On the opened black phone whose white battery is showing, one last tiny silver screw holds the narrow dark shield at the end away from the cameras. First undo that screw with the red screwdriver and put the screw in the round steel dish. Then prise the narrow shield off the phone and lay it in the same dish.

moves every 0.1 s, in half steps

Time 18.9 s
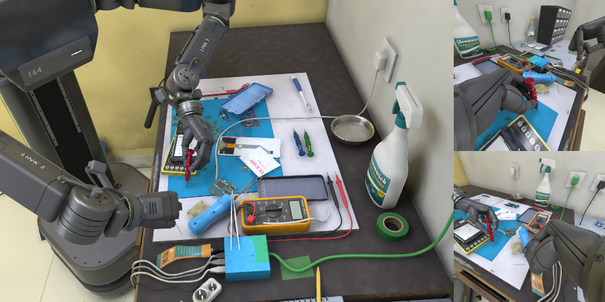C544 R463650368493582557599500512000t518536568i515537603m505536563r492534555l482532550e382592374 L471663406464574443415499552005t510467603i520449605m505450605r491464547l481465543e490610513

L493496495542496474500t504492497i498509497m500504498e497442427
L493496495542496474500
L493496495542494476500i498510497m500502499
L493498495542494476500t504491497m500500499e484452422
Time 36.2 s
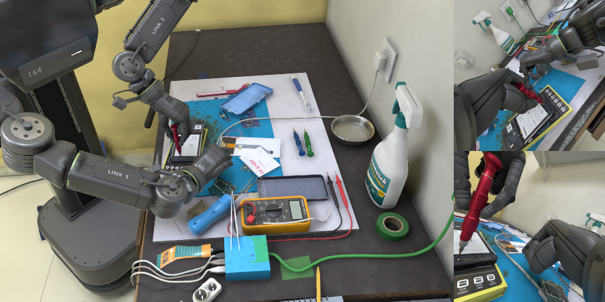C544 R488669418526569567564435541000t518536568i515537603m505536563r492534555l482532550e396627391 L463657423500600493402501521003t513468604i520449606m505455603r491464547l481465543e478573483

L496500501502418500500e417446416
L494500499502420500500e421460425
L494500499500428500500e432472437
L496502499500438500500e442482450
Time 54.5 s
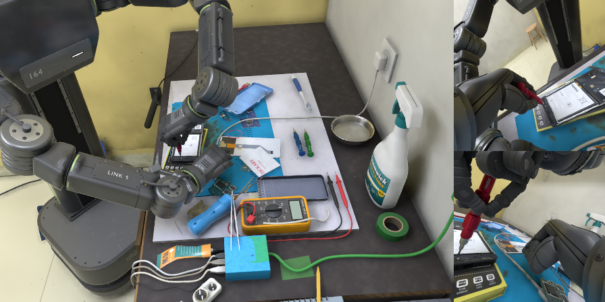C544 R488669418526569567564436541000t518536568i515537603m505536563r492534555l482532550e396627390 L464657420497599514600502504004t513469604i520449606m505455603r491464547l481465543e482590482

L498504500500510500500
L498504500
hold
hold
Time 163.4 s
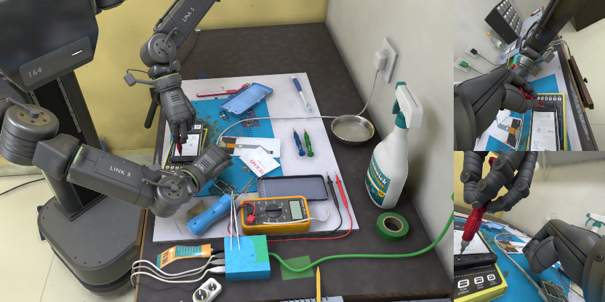C544 R488669418527569567564435541000t518537567i515538604m505537562r492533556l481532550e398621391 L463655422496600496453502588003t513468604i520455605m506450605r491464547l482465543e489587507

L498500498502460500500e496496466
L498500498500460500500e490490459
L498500500500458498500
L498500500500458498500
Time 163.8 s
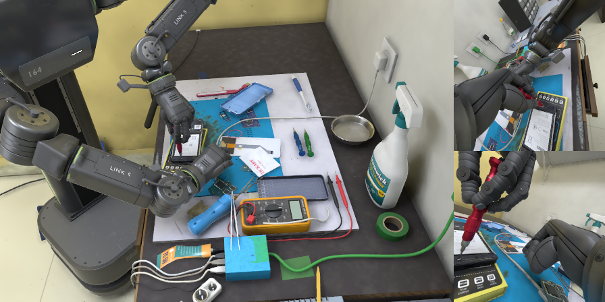C544 R488669418527569567564435541000t518537567i515538604m505537562r492533556l481532550e398621391 L463655422497600495432502574003t513468604i520455605m506450605r491464547l482465543e488586502

L498502500500456500500e485484454
L498502500500456500500e480474449
L498500500500454500500e473460444
L498500500502454500500e471462442
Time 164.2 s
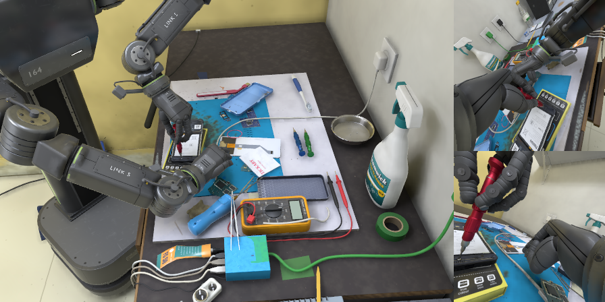C544 R488669418527569567564435541000t518537567i515538604m505537562r492533556l481532550e398621391 L463655422498600494417502555003t513468604i520455605m506450605r491464547l482465543e485582495

L498500500502454500500e469462445
L498500500502454500500e468464445
L498502500500454500500e464464446
L498500500500454500500e462466446
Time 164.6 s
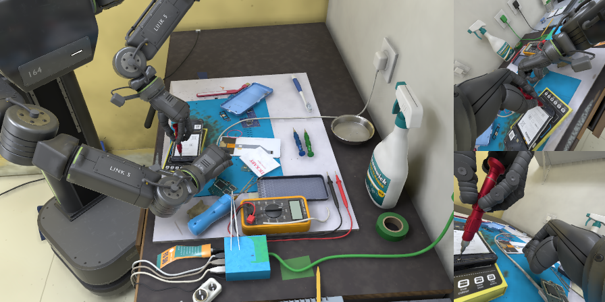C544 R488669418527569567564435541000t518537567i515538604m505537562r492533556l481532550e398621391 L463655422499600494406501535003t513468604i520455605m506450605r491464547l482465543e480576486

L498500500500454500500e460466448
L498500500502454500500e458470449
L498500500502454500500e456470451
L498500500500454500500e457474453
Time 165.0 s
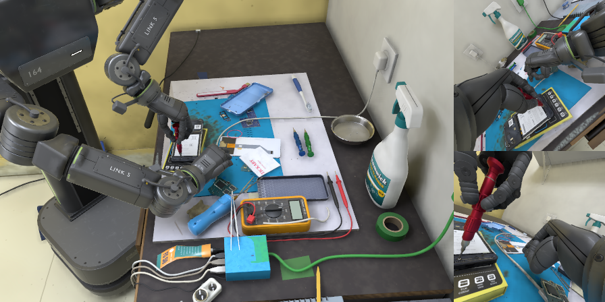C544 R487669418527569567564435541000t518537567i515538604m505537562r492533556l481532550e398622391 L463655422501600495400501508003t513468604i520455605m506450605r491464547l482465543e474570479

L498500500500454500500e455474455
L498500500500454500500t499484493i499503499m499512494e456478457
L500500500500454500500e456480459
L500502500500454500500e456484461
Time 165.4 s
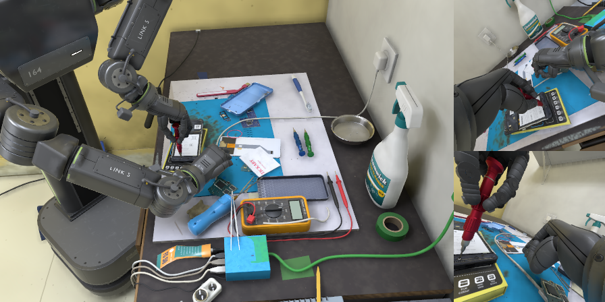C544 R487669418527569567564435541000t518537567i515538604m505537562r492533556l481532550e398621391 L463655422502600495401501486003t513468604i520456605m505450605r491464547l482465543e467566472

L500500500500454500500e457484463
L498500500500454500500e457488463
L498500500500454500500t499485494m499511495e459490467
L500500500500456500500
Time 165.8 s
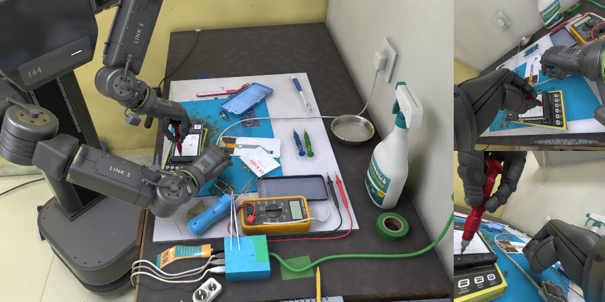C544 R487669418527569567564435541000t518537567i515538604m505537562r492533556l481532550e398621391 L463655421503600496409501458003t513468604i520456605m505450605r491464547l482465543e460563467

L498500500500468500500
hold
hold
hold
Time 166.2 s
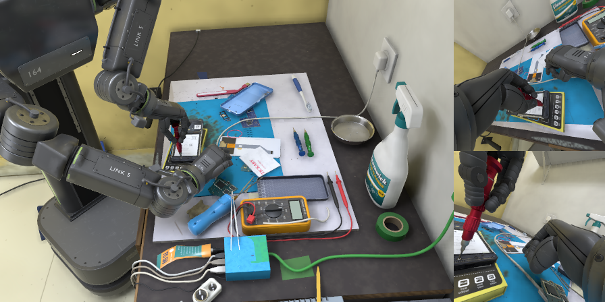C544 R487669418527569567564435541000t518537567i515538604m505537562r492533556l481532550e398621391 L463655421504600496414501449003t513468604i520456605m505450605r491464547l482465543e458563465

hold
L500500500500492500500
L500500500500486500500
L500500500500486500500
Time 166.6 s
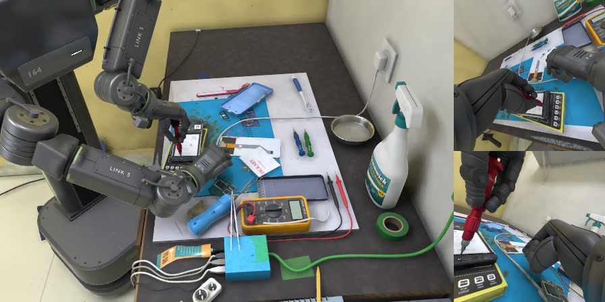C544 R487669418527569567564435541000t518537567i515538604m505537562r492533556l481532550e398621391 L464655421504600497417501445003t513468604i520456605m505450605r491464547l482465543e458564465

hold
L498500502
hold
hold
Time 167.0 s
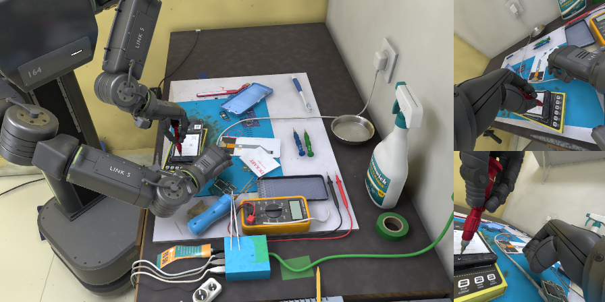C544 R487669418527569567564435541000t518537567i515538604m505537562r492533556l481532550e398621391 L464655421504600497418501443003t513468604i520456605m505450605r491464547l482465543e458564465

hold
L500496500
L500492500
L498488500500512500500
L498488502500526500500
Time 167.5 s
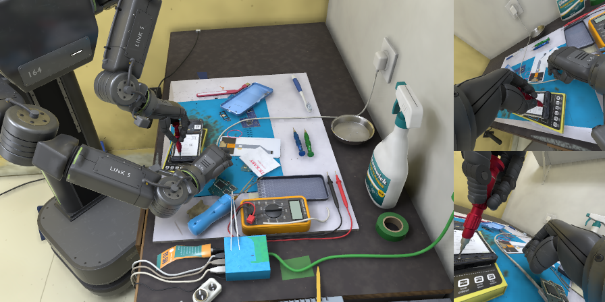C544 R488669418527569567564435541000t518537567i515538604m505537562r492533556l481532550e398621391 L464654421504600497416501445003t513468604i520456605m504450605r491464547l482465543e458564465

L498490502500552500500e500476520
L498494502500574500500e505470530
L497496505500600500500e527476548
L495498505500618500500e566502573
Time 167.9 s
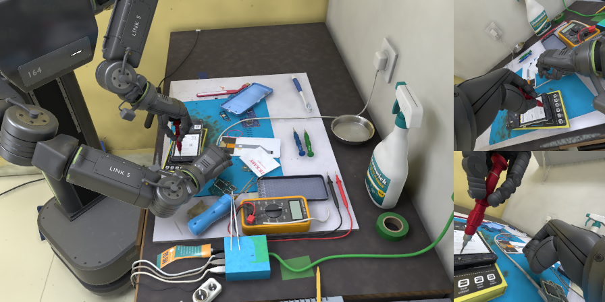C544 R487669418527569567564435541000t518537567i515538604m505537562r492533556l481532550e398621391 L464654421503600496403502475003t513468604i520456605m504450605r491464547l482465543e459559469

L495498507500628500500e586516594
L497498507498634500500e607546619
L497494507498636500500e617574641
L497492507498636500500e612592654
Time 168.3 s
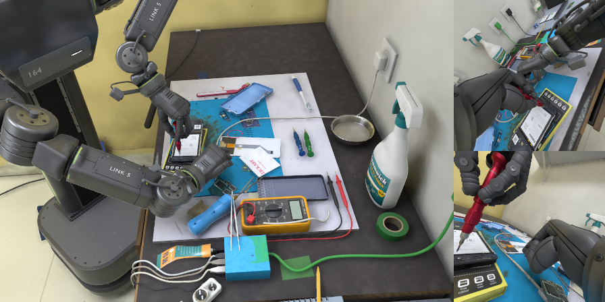C544 R488669418527569567564435541000t518537567i515538604m505537562r492533556l481532550e398621391 L463653422498600496415500553003t513468604i520456605m504450605r491464547l482465543e474564486

L499492508498636500500e591596654
L504492509498634500500t498485494m500512494e562580639
L504494509498630500500e539560613
L504496509496624501500e518530574
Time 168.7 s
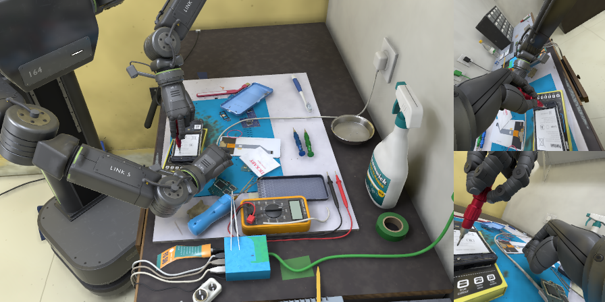C544 R488669418527569567564436541000t518537567i515538604m505537562r492533556l481532550e398621391 L463653424495600500472499596003t513468604i520456605m505450605r491464547l482465543e486577508

L503496508496614501500e508514541
L505496503496606501500e508526523
L504494501496600501500
L504498501496608503500
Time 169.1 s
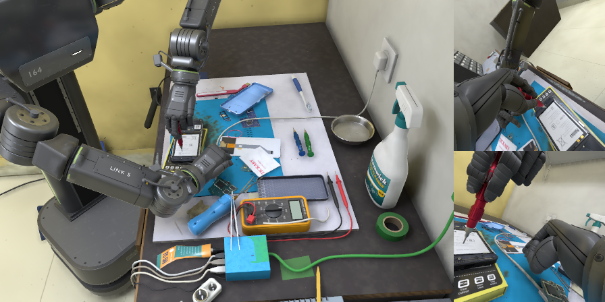C544 R488669418527569567564435541000t518537567i515538604m505537562r492533556l481532550e398622391 L464653425496600502530499596003t513468604i520456605m505450605r491464547l482465543e488581513

L503500506496620503500
L501504508497632505500e509580452
L500504510497636505500
L498504509499626504500
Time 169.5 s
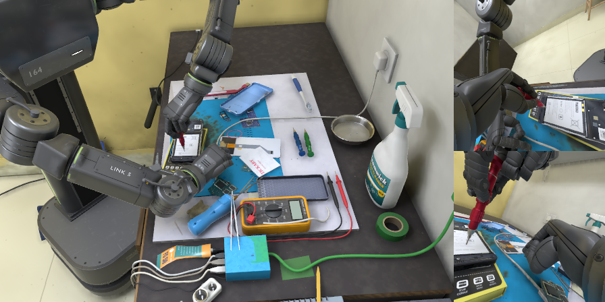C544 R488669418527569567564436541000t518537567i515538604m505537562r492533556l481532550e398621391 L465653426496600504584501555003t513468604i520456605m505450605r491464547l482465543e490593509

L497504507498608502500
L497504505500580500500e487510431
L499502504500556500500e488492445
L499502504500532498500
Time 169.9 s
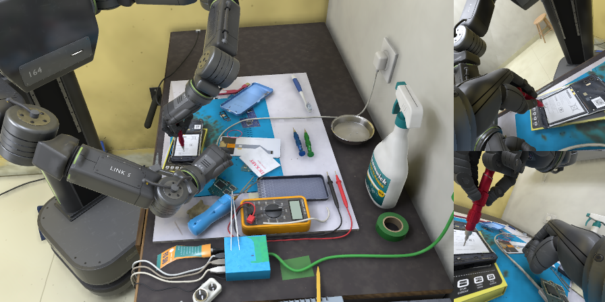C544 R488669418527569567564435541000t518537567i515538604m505537562r492533556l481532550e398621391 L465654427497600505599502513003t513468604i520456605m505450605r491464547l482465543e488597498

L498498502
L498498500500506498500
L498498500
hold
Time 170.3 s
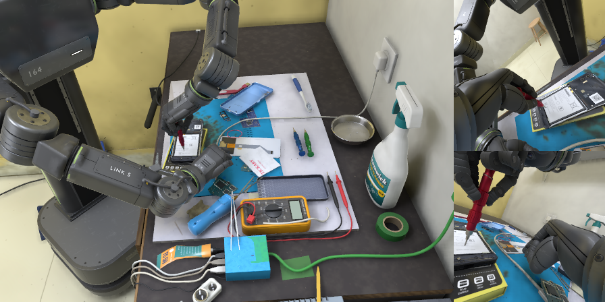C544 R488669418527569567564435541000t518537567i515538604m505537562r492533556l481532550e398621391 L465654427498600505600502509003t513468604i520456605m505450605r491464547l482465543e488595496

hold
L498498498498500502500
L497498492497500505500
L496498487497498505500
L492498479
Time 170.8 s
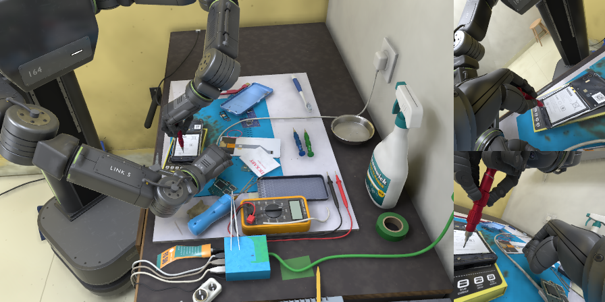C544 R488669418527569567564435541000t518537567i515538604m505537562r492533556l481532550e398621391 L465654426496600504600504509003t513468604i520456605m505450605r491464547l482465543e488596496

L490500479498494500500
L490500481500492500500
L492502489500488498500
L495502495500486500500e500498500
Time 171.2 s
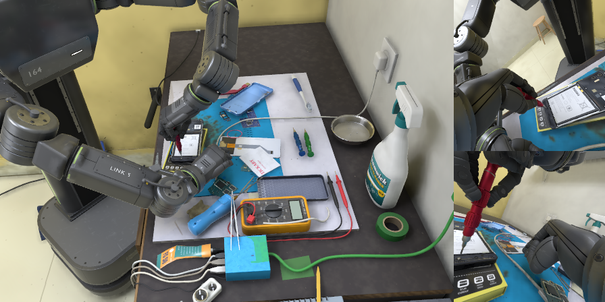C544 R488669418527569567564435541000t518537567i515538604m505537562r492533556l481532550e398621391 L464654423496600503599504514003t513468604i520456605m505450605r491464547l482465543e487597494

L496502499500488500500
L498500500500490500500
hold
hold
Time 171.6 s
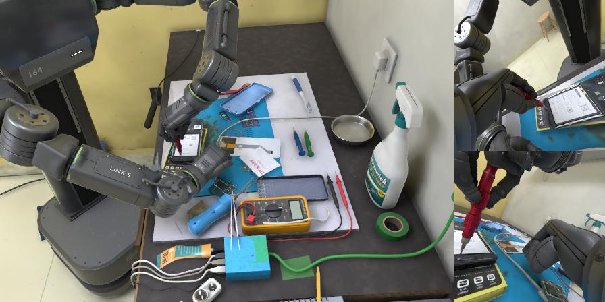C544 R488669418527569567564435541000t518537567i515538604m505537562r492533556l481532550e398621391 L464655423496600503598504519003t513468604i520456605m505450605r491464547l482465543e488596495

hold
hold
L498500500
hold
hold
L498500500
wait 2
L496500501
L496500499
hold
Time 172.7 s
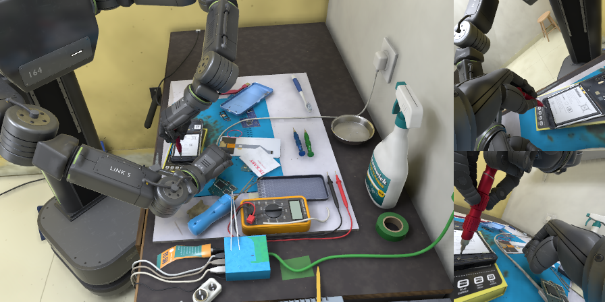C544 R488669418527569567564435541000t518537567i515538604m505537562r492533556l481532550e398621391 L464655423496600503598504519003t513468604i520456605m505450605r491464547l482465543e488596495

hold
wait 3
L498500500500498500500
L498502500500494500500
L498502502500488500500
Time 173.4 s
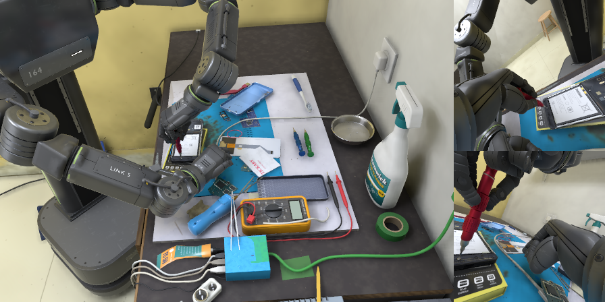C544 R488669418527569567564435541000t518537567i515538604m505537562r492533556l481532550e398621391 L464655422495600503598504521003t513468604i520456605m505450605r491464547l482465543e488596495

L496502503500480500500
L498500502500474500500
L498500502500470500500
L498500500500470500500e504492524
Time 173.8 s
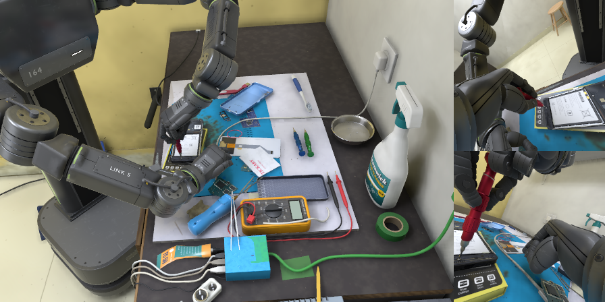C544 R488669418527569567564435541000t518537567i515538604m505537562r492533556l481532550e398621391 L464655423495600502594504534003t512468604i520456605m505450605r491464547l482465543e488596498

L496500501500468500500
L496500501498468500500
L496500501498468500500
L498500502500468500500
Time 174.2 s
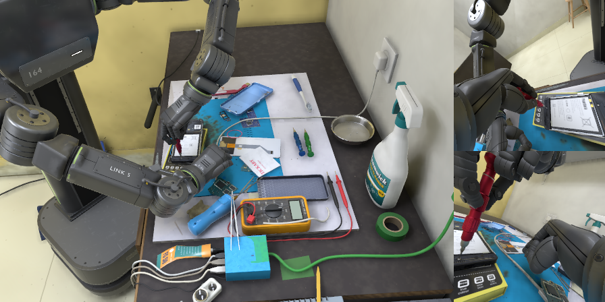C544 R488669418527569567564435541000t518537567i515538604m505537562r492533556l481532550e398621391 L463655423495600501587504549003t512468604i520456605m505450605r491464547l482465543e489595502

L498500500500468500500
L498500500500468500500t500486495
L496500501500468500500e501484516
L498500500500468500500
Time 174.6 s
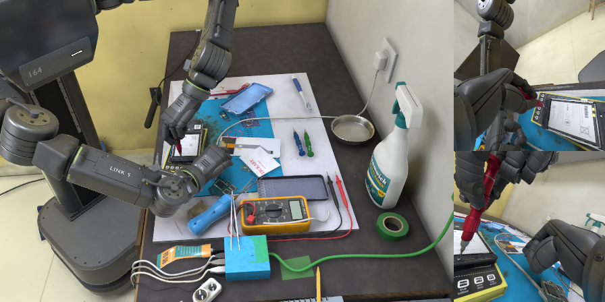C544 R488669418527569567564435541000t518537567i515538604m505537562r492533556l481532550e398621391 L463655422495600500577504564003t512468604i520456605m505450605r491464547l482465543e490593506

L498500500500468500500
L496500501500468500500
L496500501500468500500
L496500501500468500500
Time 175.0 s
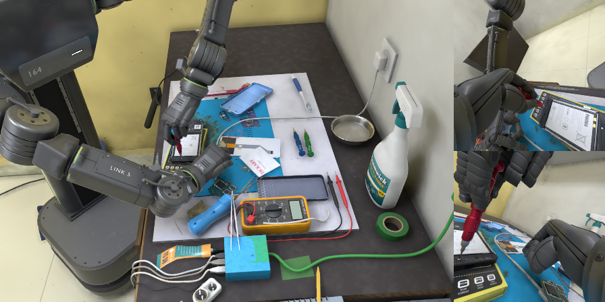C544 R488669418527569567564435541000t518537567i515538604m505537562r492533556l481532550e398621391 L463655422495600499564504576003t512468604i520456605m505450605r491464547l482465543e490590509

L498500500500468498500
L498500498500470498500
L498500498500472500500e494470499
L496500501500478500500
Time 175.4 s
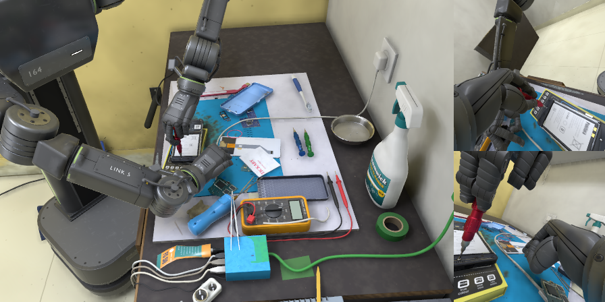C544 R488669418527569567564435541000t518537567i515538604m505537562r492533556l481532550e398621391 L463655422495600499551504586003t512468604i520456605m505450605r491464547l482465543e489586510

L496500501500486500500
hold
hold
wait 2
L498500500500494500500
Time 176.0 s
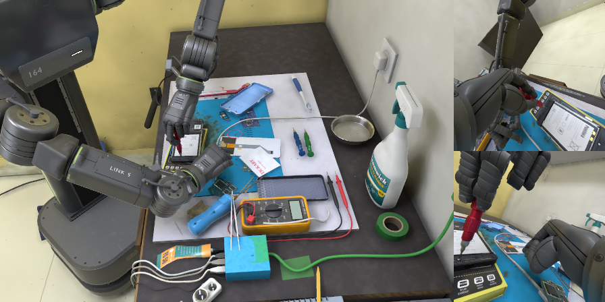C544 R488669418527569567564435541000t518537567i515538604m505537562r492533556l481532550e398621391 L463655422495600498547504588003t512468604i520456605m505450605r491464547l482465543e488583510

L498500500500488500500e500498500
L498500500500478500500e498492502
L498500500500472500500e498492502
L498500500500468500500e498490502
